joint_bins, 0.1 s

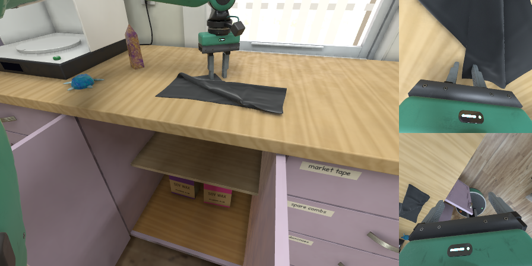R joints 109 13 -86 70 -75 104 -120, 642 -17 1156, 0 0 -100, 0 -100 0, 110. L joints 99 73 -107 96 92 -81 -80, 555 502 893, 0 -1 -100, -97 23 0, 32. Torso joints 584. Camera 219 -20 1133, 36 71 -61, 88 -47 -2

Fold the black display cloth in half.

128 128 128 128 128 128 128 255 128 129 128 129 128 128 128 57 128
